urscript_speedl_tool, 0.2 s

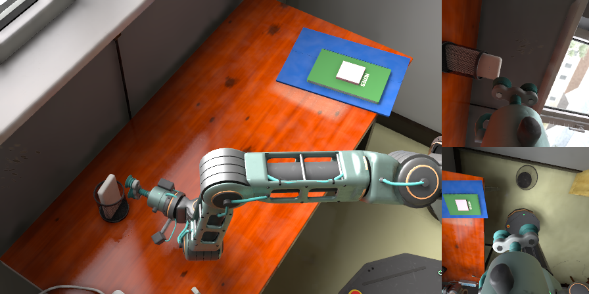R 720 1000 1142, -1 100 0, 99 1 -17, 40. L -233 1236 768, -91 0 42, 0 -100 0, 40. Camera 1414, -1 81 58, 100 1 0

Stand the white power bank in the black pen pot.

halt
